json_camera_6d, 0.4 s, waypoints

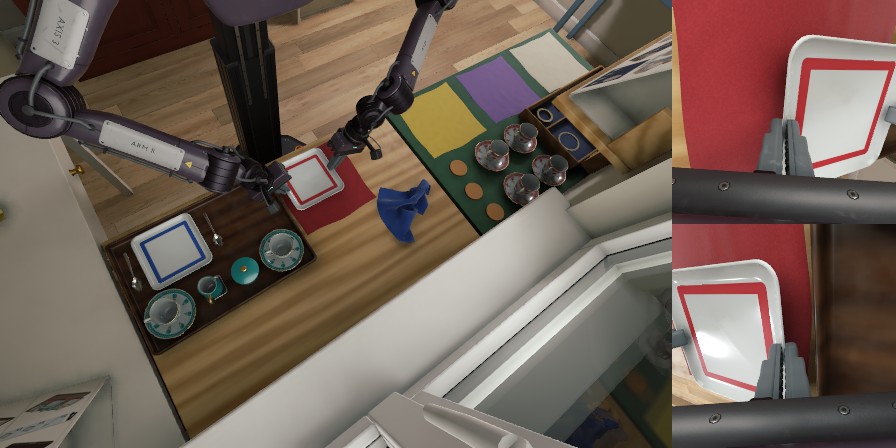R -149 -101 924, 29 9 95, -80 57 19, 2. L -11 -178 971, -48 52 71, -70 26 -66, 3. Base. Camera 886, 12 -35 -93
{"right": {"position": [-0.149, -0.101, 0.924], "rotation": [0.528, 0.815, -0.238, -0.798, 0.573, 0.190], "gripper": 0.002}, "left": {"position": [-0.011, -0.178, 0.971], "rotation": [0.529, 0.813, -0.243, -0.703, 0.260, -0.662], "gripper": 0.003}, "base": [0.000, 0.000, 0.000]}

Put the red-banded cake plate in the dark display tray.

{"right": {"position": [-0.277, -0.028, 0.876], "rotation": [0.546, 0.804, -0.235, -0.786, 0.589, 0.187], "gripper": 0.000}, "left": {"position": [-0.141, -0.107, 0.924], "rotation": [0.539, 0.808, -0.238, -0.685, 0.257, -0.682], "gripper": 0.000}, "base": [0.000, 0.000, 0.000]}
